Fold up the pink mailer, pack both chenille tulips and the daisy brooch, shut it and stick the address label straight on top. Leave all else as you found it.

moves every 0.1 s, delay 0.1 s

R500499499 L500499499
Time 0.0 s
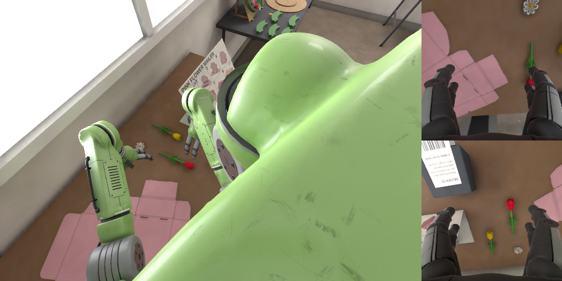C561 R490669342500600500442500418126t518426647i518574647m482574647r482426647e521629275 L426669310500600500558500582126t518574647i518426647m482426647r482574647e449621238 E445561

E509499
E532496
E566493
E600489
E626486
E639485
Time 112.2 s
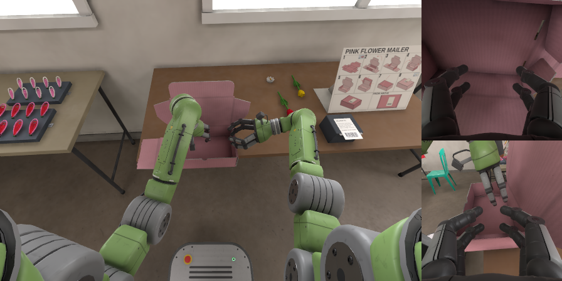C555 R522647357407537501501500600030t518477646i518523646m482522646r482477646e560607284 L483657363500596529400502494091t518553647i518447647m482447647r482553647e461623275 E500555

R500511499 L499533500489500499500
R500507497m500502501 L499520500496500499500
R500495497499500501500m500503501 L499511499i500499500
R502483499499500504500m500502501
R511474502500501506500
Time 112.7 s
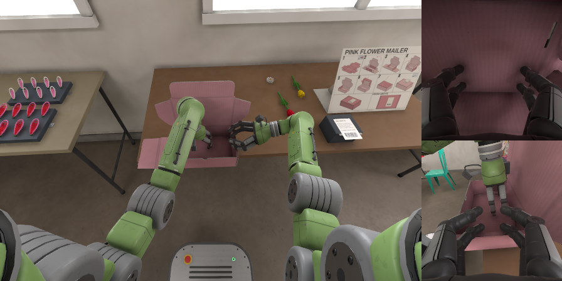C555 R522649358407537502502499600030t518477646i518523646m482524647r482478646e561608285 L483670365500599515400501497100t519558647i518443646m482442647r482558647e462622283 E500555

R521473502500502507500t500496500i500504500m500503500r500496500 Lt500499500
R533481503500504506500t500494501i500506501m500505500r500494501 L499510498
R543489504500505506500t500497501i500503501m500503500r500496501
R548493505500505505500t500494500i500507500m500507500r500493500 Lt499498500i500498501
R547493509500506505500t500493500i500507500m500507500r500493500
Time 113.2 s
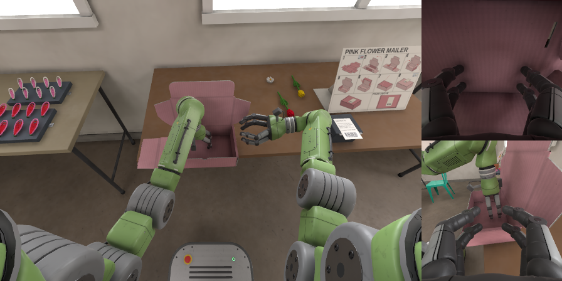C555 R535639359404526507507500600039t518473647i518527647m482527647r482473647e567604286 L483670364500599514400501497100t519559646i518443646m482442647r482558647e462621283 E500555

R537492520501507503500t500494500
R524491533501507502500
R509491543501507501500
R499492544500506500500 Lt500497501i500497501
R495495529500505499500
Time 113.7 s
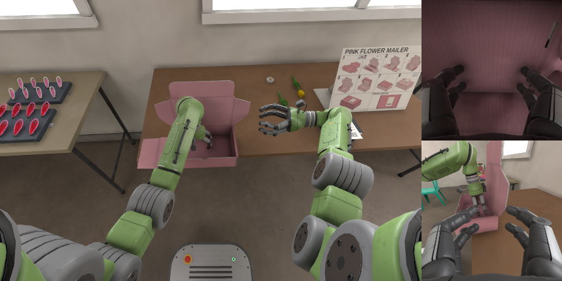C555 R551635372404520518518499598051t518466647i518534647m482534647r482467647e576600296 L483670364501599514400501497100t518559646i518443646m482442647r482558647e462621283 E500555

R497497512
R498500502
hold
R496500501
R481500501e489510495
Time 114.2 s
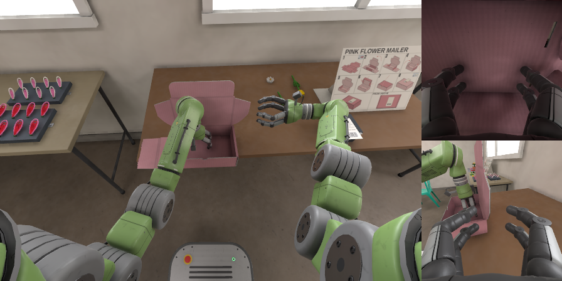C555 R550633379405521522522499598052t518466647i518534647m482534647r482466647e577600299 L483669364501599514400501497100t519558646i518442647m482442647r482558647e462621283 E500555

R466500500500499500500 Lt499497502
R460500495
R466499490501500500500t500503500i500497500m500497500r500503500 Li500496501
R480500481502500500500t500505499i500493499m500493499r500507499 Li500496500
R493500473504500500500t500516496i500478494m500477494r500523494 Lt499497500
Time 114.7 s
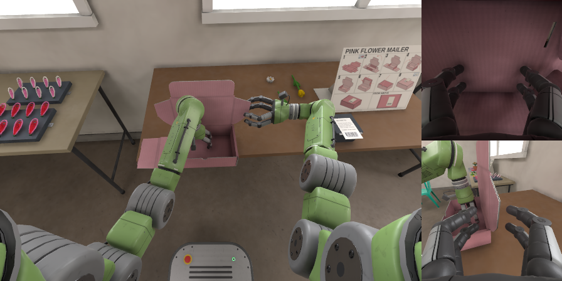C555 R538633378405521521521499598052t518466647i518534647m482534647r482466647e569604294 L483669364500599514400501497100t519558647i518442647m482442647r482558647e462621283 E500555

R497502470505500501500t500504499i500495499m500495499r500506499
R494503470505499501500t500497501i500504501m500503501r500495501
R488501473503499501500i500511503m500509502
R481500476i500508502m500506501
R474498485496502500500
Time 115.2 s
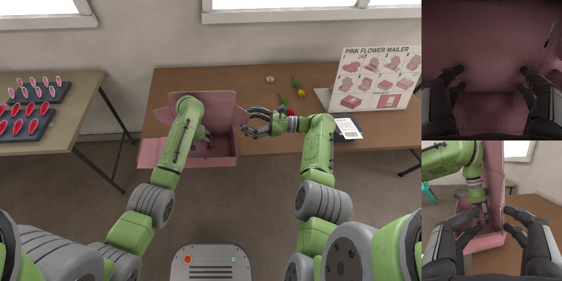C555 R532633363405520524522492597043t518471646i518530646m482531647r482472646e563609278 L483669364500599514400501497100t518558647i518442647m482442647r482558647e462621283 E500555

R470495494493505500500t500501500i500501500r500501500
R468494504491509500500t500507498i500488498m500490498r500510498
R469494511491511499500i500485498m500489498r500511498
R472495518492512498500t500507499i500484498m500489498r500510498
R477497523492512497500t500507499i500488498m500490498r500509498 Lt500497500i500496500
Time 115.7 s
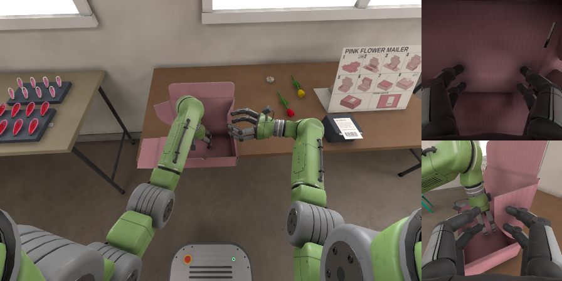C555 R520631361408522531532501595043t518474646i518532646m482529646r482474646e556610267 L483669364500599514400501497100t518558647i518442647m482442647r482558647e462621283 E500555

R480500526492512497500t500508499i500490498m500490498r500509498
R483502527492511497500t500508499i500491498m500490498r500510498
R485503528492511497500t500508498i500492498m500490497r500510497
R489504526493510497500t500508498i500492498m500490497r500510497
R496503507501504499500t500493503i500510505m500508504r500490504
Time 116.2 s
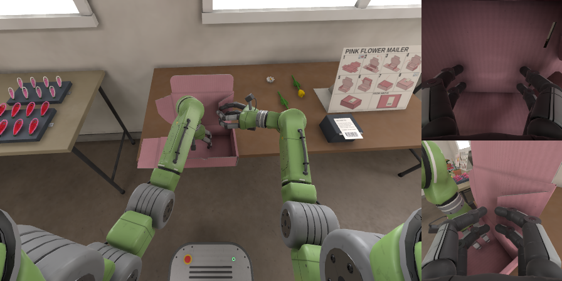C555 R510631374417533546552513584010t518486644i518512642m482512643r482490643e552608269 L483669364500599514400501497100t518558646i518442646m482442647r482558647e462621283 E500555

R504502486509497501500i500515507
R510501474514493502500t500491503i500518506
R514501473514491503500i500513504 Lt499498501
R521502475511489503500i500509502 Li500497501
R529503478508486502500i500505501
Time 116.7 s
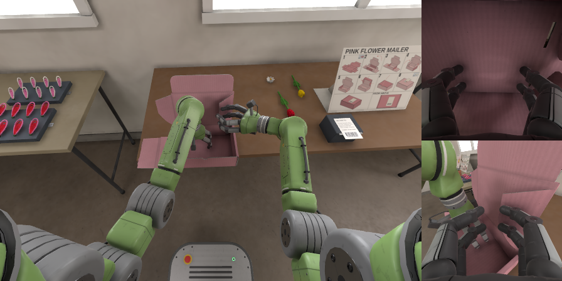C555 R512631369415526547549502587028t518480646i518523648m482519647r482481646e553611264 L483669365500599514400501497100t518557646i518441646m482442647r482558647e462621283 E500555

R538504487504484502500i500502500 Lt500498501i500497501
R544504497500484501500t500497500i500502499m500503500r500497500
R548504505498484501500i500497498
R546504507497485501500t500498500i500496498 Lt500499500
R530502505498490500500i500495499 Li500497500
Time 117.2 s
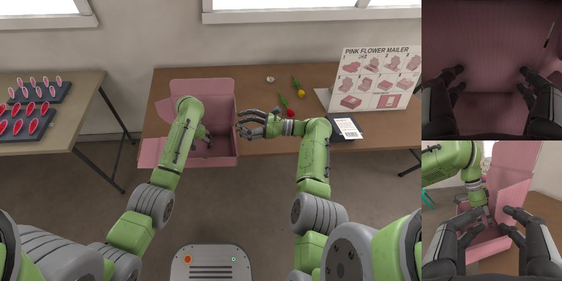C555 R531633362405520525526498597034t518478646i518528648m482522647r482478647e562610276 L483669364500599514400501497100t518558647i518442647m482442647r482558647e462621283 E500555

R512500502
hold
hold
Li500497500
hold
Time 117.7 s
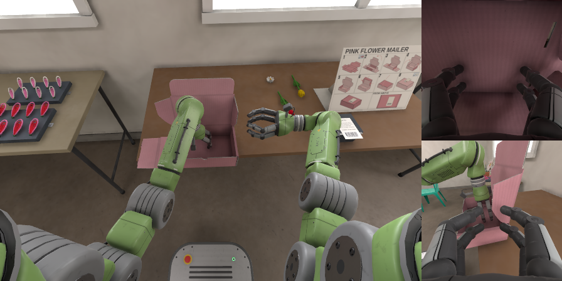C555 R538633363404520517517500599030t518477646i518523647m482523647r482477647e567607284 L483669364501599514400501497100t518558646i518442647m482442647r482558647e462621283 E500555

R500501501
R499501502
hold
hold
Re500516499
hold
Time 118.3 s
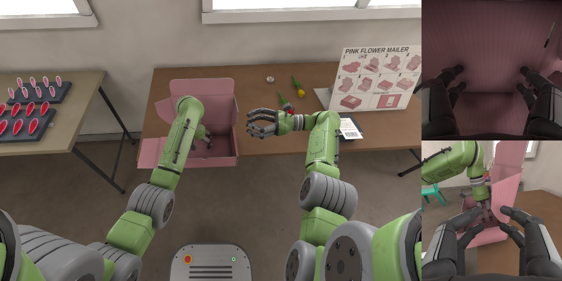C555 R538634364404521517517500599030t518477646i518523647m482523647r482477647e567607284 L483669364500599514400501497100t518558646i518442646m482442647r482558647e462621283 E500555

R501501495503498498500t500497500i500503500m500503500r500497500 L500499497502499501500t499498501
R503502486508495494500 L500479496505499501500
R505501479512492491500t500495500i500505500m500505500r500495500 L501458494510499501500t500495500i500504500m500505500r500496500
R505500474514491489500 L500445492514500501500i500504500
R504500474514490489500t500496500i500505500m500505500r500495500 L500449490514500498500i500505500
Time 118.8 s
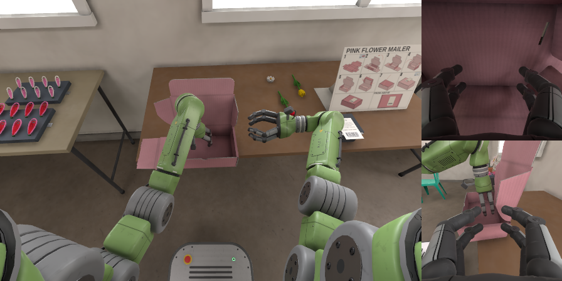C555 R539634358404526513511489599036t518474646i518526647m482526647r482474647e567608280 L483661362500598520400500496100t518556647i518440647m482443647r482558647e461620278 E500555

R504501475514490489500t500497500 L499457491511501491500i500505500m500504500r500496500
R504502478514490489500t500495500i500505500m500505500r500495500 L498471493505502484500i500505500
R503502481514490488500m500504500r500496500 L498486496499503478500t500499500m500502500
R502502487514489486500t500496500i500505500m500505500r500495500 L498496496495504475500t500498500i500507500m500506500r500494500
R500501494515488483500t500496500i500504500m500504500r500496500 L498499496494505474500t500501500i500499500m500498500r500501500
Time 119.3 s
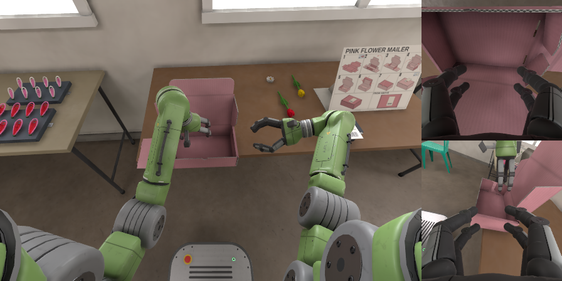C555 R542636347410542507491464593048t518468646i518532647m482532647r482468647e564607274 L484643360519592534402520500089t518552647i518448647m482449647r482552647e457620272 E500555

R498500499515488481500t500495500i500505500m500505500r500495500 L498499495495505474500
R497500501515488480500t500495500i500505500m500505500r500495500 L498499495495505474500
R497500502515488480500t500496500i500505500m500505500r500495500 L498500495495505474500t500503500i500496500m500496500r500504500
R497500502516487480500t500496500i500505500m500505500r500495500 L499499495495505474500m500497500
R498500502516488480500t500496500i500505500m500505500r500495500 L499500495494505474500
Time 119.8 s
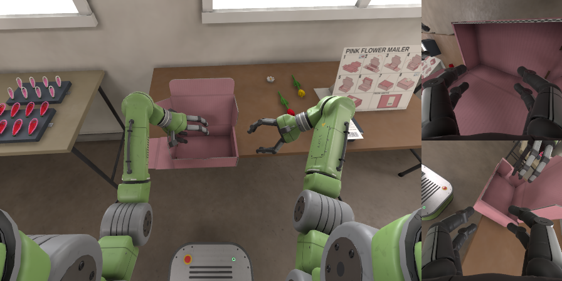C555 R542637346427568504458450576061t518461646i518538647m482538647r482462647e561608272 L485642357561577522421561503091t518554647i518447647m482447647r482553647e449620271 E500555

R498500502515488480500t500495500i500505500m500505500r500495500 L499499495495505474500
R497500502515488480500t500496500i500504500m500504500r500496500 L500500495495504474500t500503500i500497500m500497500r500503500
R497501501516488480500t500495500i500505500m500505500r500495500 L500500496495504474500
R497501501516488480500t500496500i500505500m500504500r500496500e489514491 L500501496496504479500e495501506
R498501501515488480500t500495500i500505500m500505500r500495500
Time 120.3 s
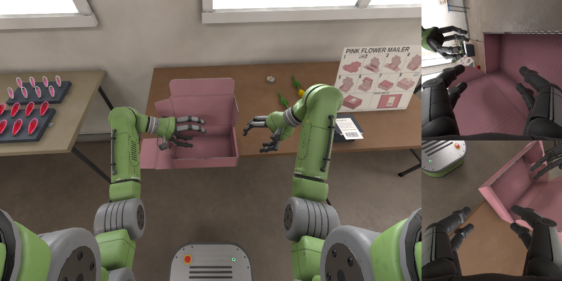C555 R542638348453587513426453549074t518455646i518545647m482545647r482455647e556613270 L485641355590543510457590501099t518557647i518443647m482443647r482557647e444621274 E500555

R498501501515488480500t500496500i500504500m500504500r500496500
R498501501516488481500t500495500i500505500m500505500r500495500 L500499499500500500500
R498502501516488481500t500496500m500504500r500496500
R497503501515488480500t500495500i500505500m500505500r500495500
R497502501515488480500t500497500
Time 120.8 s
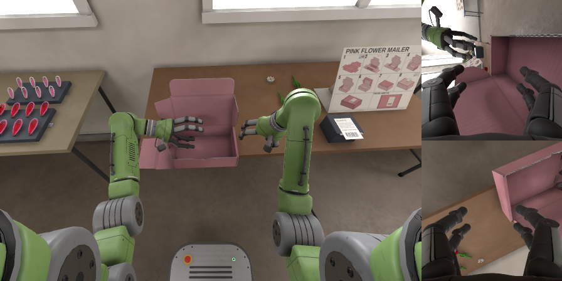C555 R542639349480593532406473520088t518448647i518551647m482551647r482449647e551623265 L485641355594534507466594500100t518558647i518442647m482442647r482557647e444621275 E500555

R498502501516488480500t500495500i500506500m500506500r500494500
R499501500513491484500
Re498508492 Le500504501
R500500499502499498500
hold
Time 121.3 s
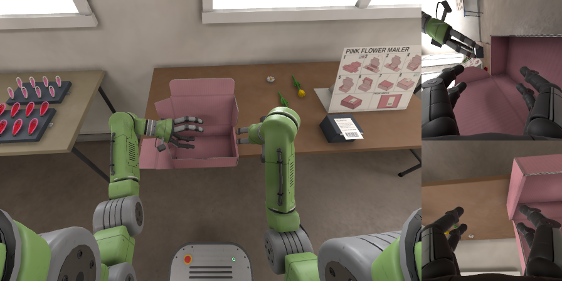C555 R541640351500587550400500500100t518442647i518558647m482558647r482442647e548632258 L485641355594534507466594500100t518558647i518442647m482442647r482557647e444621275 E500555

hold
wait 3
R501498498
hold
hold
hold
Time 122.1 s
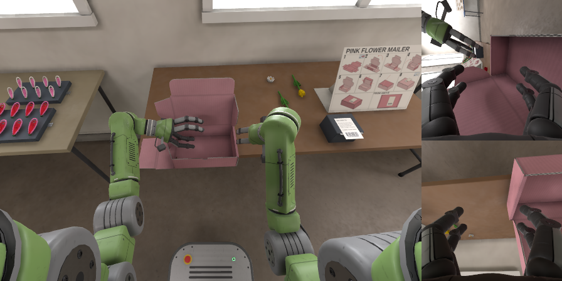C555 R542639350500586550400500500100t518442647i518558647m482558647r482442647e548632258 L485640355594534507466594500100t518558647i518442647m482442647r482558647e444622275 E500555

B500503501
B500513502
B500528504
B501543506
B501552508
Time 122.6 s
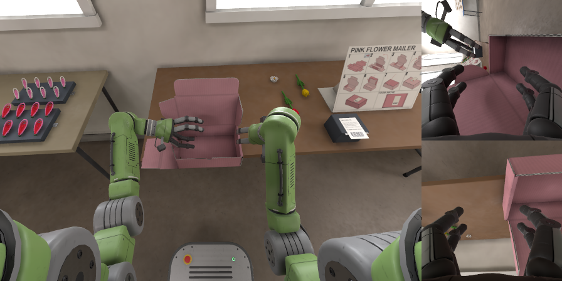C555 R540640350499586550400499500100t518442647i518558647m482558647r482442647e547632258 L484640355593535507465594500100t518558647i518442647m482442647r482557647e443622275 E500555

L494500499 B501555509
B500551508
B500541506
R505500498 B500526504
B500511502
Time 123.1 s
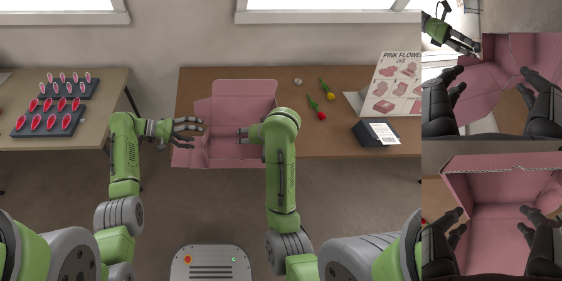C555 R543639350500586550400500500100t518442647i518558647m482558647r482442647e552632258 L486641355594534507466594500100t518558647i518442647m482442647r482558647e448622275 E500555

hold
hold
hold
hold
hold
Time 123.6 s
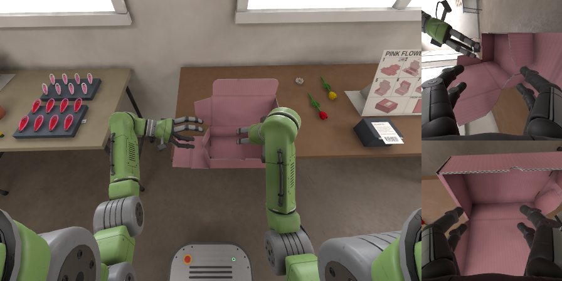C555 R541639350499586550400499500100t518442647i518558647m482558647r482442647e547632258 L485641355594535507465594500100t518558647i518442647m482442647r482558647e443622275 E500555

hold
hold
hold
R501511508493500500500e499490511 L504516500500501492500e499499505
R500523516486500500500e498486526 L506530501499502486500e497503510
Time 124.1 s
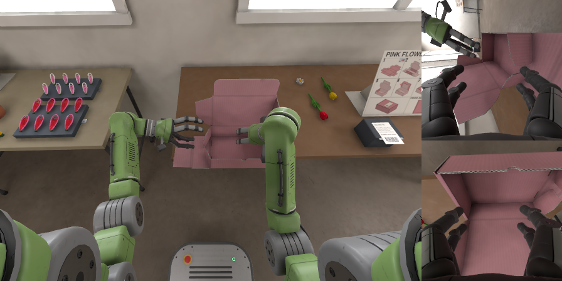C555 R541640350500587550400500500100t518442647i518558647m482558647r482442647e548632258 L485641355594534507466594501100t518558647i518442647m482442647r482558647e443622275 E500555

R499530522483500500500e498486536 L504526501499501488500e498506508
R499532521482500500500e498490538
R500531520483500500500 L500500499
R501534517485500500500
R501538511490500500500
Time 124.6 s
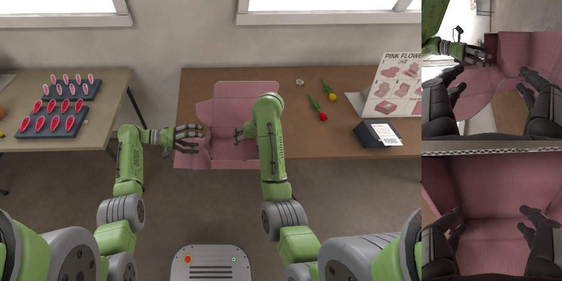C555 R541658360500598521400500500100t518442647i518558647m482558647r482442647e547627274 L487651355598521506479598500100t518558647i518442647m482442647r482558647e443625277 E500555

R501539505495500500500
R501530501
R500518499 L502500499
R500509498 L512500499
Ri500499500 L523502499
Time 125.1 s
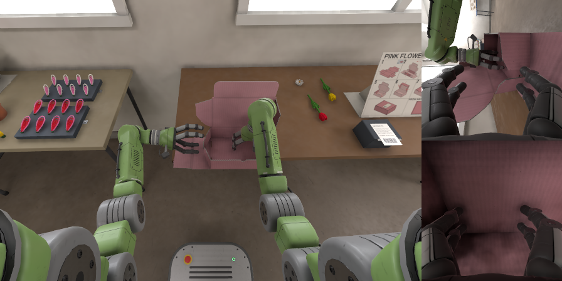C555 R542671364499599514400499500101t518442646i518559647m482558647r482442647e547628280 L488651355598521506479598500100t518558647i518442647m482442647r482558647e443625277 E500555

L529502500
L530502500
L530501500
Rt500501501 L525501500
L497499500500500500500
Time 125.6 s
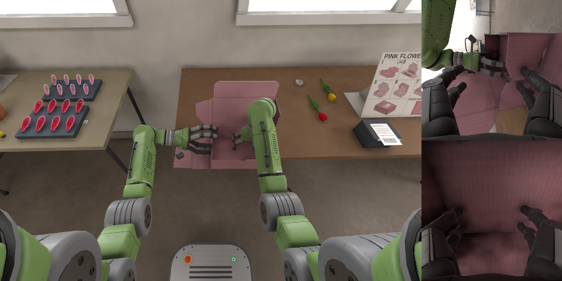C555 R542671364500599514400500500102t518441646i518559646m482558647r482442647e547628281 L502652355598521505479598500100t518558647i518442647m482442647r482558647e448627276 E500555

Rt501502501i500498501 L468498498
L455497488500499500500
L458499475500498499500
L467500462501498499500
Ri500498502 L474501455501497498500
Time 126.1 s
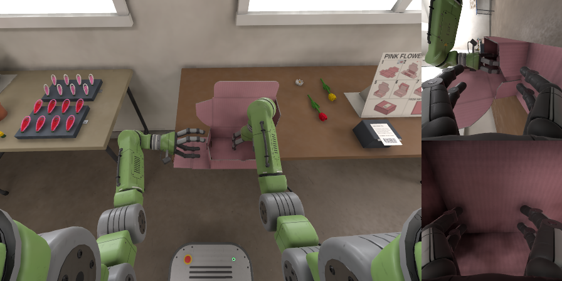C555 R542671364500599513400500499102t519441647i518559646m482558647r482442647e547628281 L487651349598520508480598500100t518558647i518442647m482442647r482558647e445627272 E500555

Rt500503501 L478501451501497498500
L479503452500497498500
L482513458500498497500
Ri500497501 L487527467501497496500
L494540482501497495500
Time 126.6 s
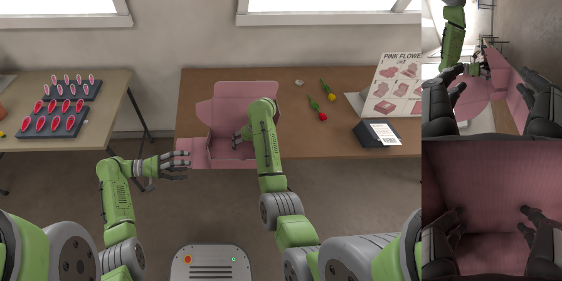C555 R542671364499599514400499500101t519442647i518559647m482558647r482442647e547628282 L476655326597517515483599500100t518558647i518442647m482442647r482558647e448629251 E500555

L501549494500497495500
Rt500503500 L504553501500497495500
L505554501500497496500
Ri500496501 L504553501500496496500
L505551502500496497500
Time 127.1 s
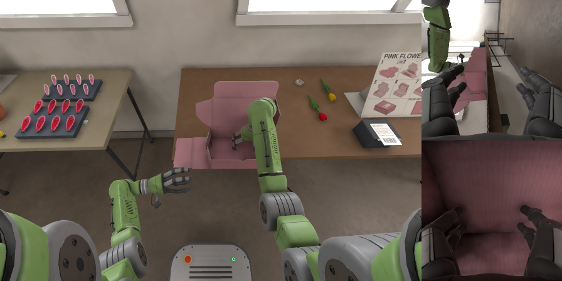C555 R542671364499599514400499500101t518441646i518559647m482558647r482442647e547628281 L476677324598508519492600500100t518558647i518442647m482442647r482558647e447636252 E500555

L508541509500494497500
L512529517500493497500
Rt500504501 L515515524500493498500
L516504525500493499500
L511500517
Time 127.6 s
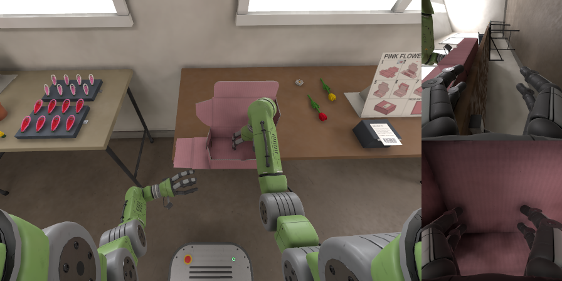C555 R542671364499599514400499500102t518441646i518559647m482558647r482442647e547628281 L482695332596500529500600501100t518558647i518442647m482442647r482558647e442640263 E500555

hold
Ri500495501
Rt500504501
hold
Rt500505501
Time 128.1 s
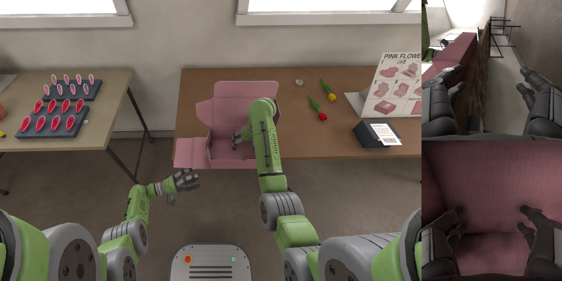C555 R542671364499599514400499500102t518441646i518559646m482558647r482442647e547628281 L483695335595500532500600500100t518558647i518442647m482442647r482558647e443640264 E500555

L501499501
hold
hold
L500500501
hold
Ri500494502
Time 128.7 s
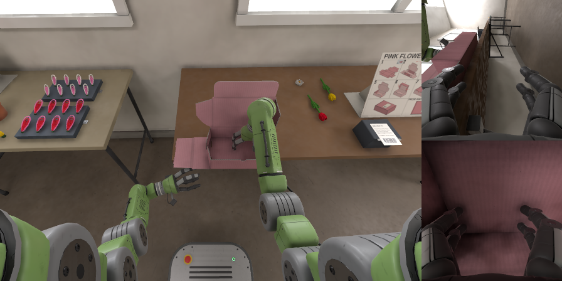C555 R542671364499599514400500500102t518441647i518559646m482558647r482442647e547628281 L483695335595500532500600500100t518558647i518442647m482442647r482558647e443640264 E500555

Rt500506501 L500494500
L499483500
L499474501500502502500t500496500i500503500m500504500r500496500
L498471503500504504500t500488500i500514501m500513501r500487501
Ri500493501 L499471505500507506500t500478500i500529500m500527500r500472500
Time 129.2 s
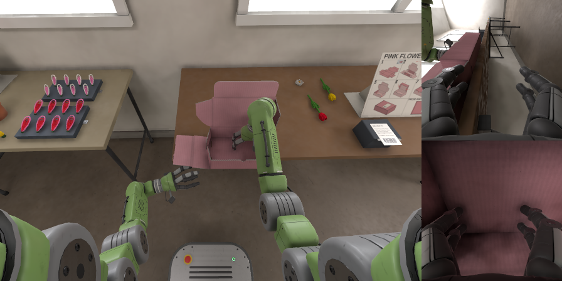C555 R542671364499599514400499500101t518442647i518559647m482558647r482442647e547628281 L483688335595503531497600500097t518556647i518444647m482446647r482556647e445640260 E500555

L502471507499509507500t500467496i500546493m500543493r500455493
L504471508499509506500t500470494i500540490m500538490r500459490
L505472508499509506500t500511500i500485500m500481500r500515500
Re500505495 L504472508500508505500t500519503i500472504m500464504r500527504e498488511
L502471508500507504500m500455504
